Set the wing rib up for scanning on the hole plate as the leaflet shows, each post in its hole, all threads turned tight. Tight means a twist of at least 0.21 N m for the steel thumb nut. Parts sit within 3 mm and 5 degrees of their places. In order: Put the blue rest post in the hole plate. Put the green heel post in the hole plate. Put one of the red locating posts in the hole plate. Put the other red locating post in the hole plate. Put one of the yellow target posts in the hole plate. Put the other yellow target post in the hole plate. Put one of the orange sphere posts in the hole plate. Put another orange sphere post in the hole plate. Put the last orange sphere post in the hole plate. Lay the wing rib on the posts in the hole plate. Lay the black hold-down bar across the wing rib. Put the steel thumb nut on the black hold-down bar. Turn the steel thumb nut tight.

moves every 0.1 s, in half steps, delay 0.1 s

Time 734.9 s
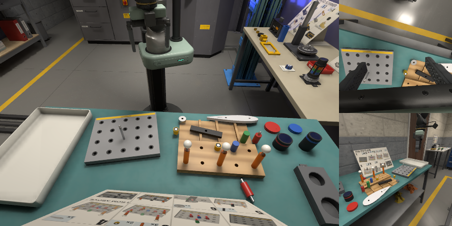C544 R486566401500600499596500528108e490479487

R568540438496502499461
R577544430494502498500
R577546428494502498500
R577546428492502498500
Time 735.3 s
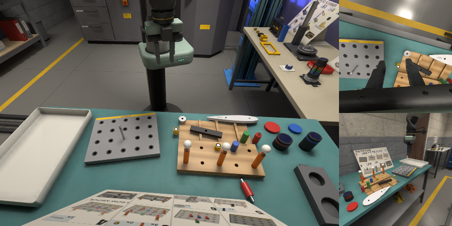C544 R500575388501600497596500527038e498484474

R580548427492502498500
R580548427494500498500
R580548427494500498500
R578548426492502498500
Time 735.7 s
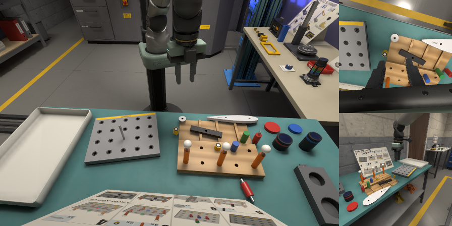C544 R517585372502600493597500526038e508493460

R577550428492502498500
R577550428494502498500
R577552428494502498500
R577554428492502498500
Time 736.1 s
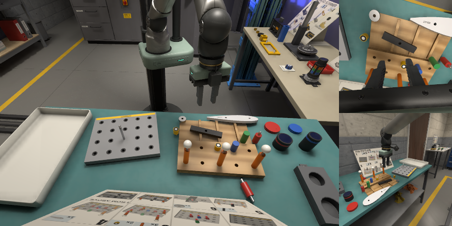C544 R535596357503599490597500524038e517507447

R575554429492502498500
R569552434494502498500
R559552441494500498500
R543546457494500498500
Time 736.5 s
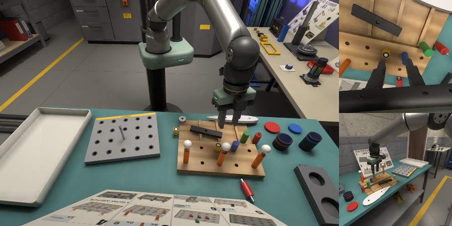C544 R551608342503599486597500523038e525527435

R526536472
R512518487
hold
R500498500
